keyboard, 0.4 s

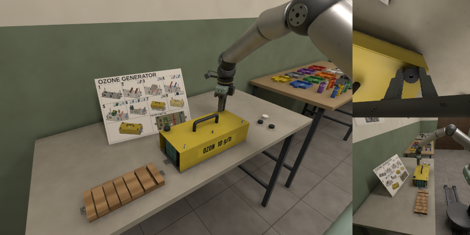R 212 393 755, 0 100 0, 54 0 84, 27. Base. Camera 511, -1 51 86, 100 1 0

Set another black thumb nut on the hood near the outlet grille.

> e2 x26
